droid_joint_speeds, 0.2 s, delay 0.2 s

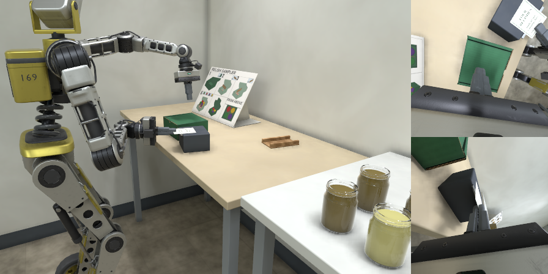R joints 10 16 -67 103 -73 -95 -2, 408 -114 876, 89 -46 -3, 3 -1 100, 0. L joints 99 13 -108 60 115 -73 -46, 561 44 975, 1 -21 -98, -100 -4 0, 0. Torso joints 422. Base. Camera -40 -1206 1250, 46 83 -32, 88 -48 0

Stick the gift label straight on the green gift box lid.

[-0.03, 0.01, -0.02, 0.21, -0.05, -0.08, -0.18, 1.00, 0.01, 0.02, 0.00, 0.04, 0.00, 0.01, 0.02, 1.00, 0.000, 0.000, 0.000, 0.00]
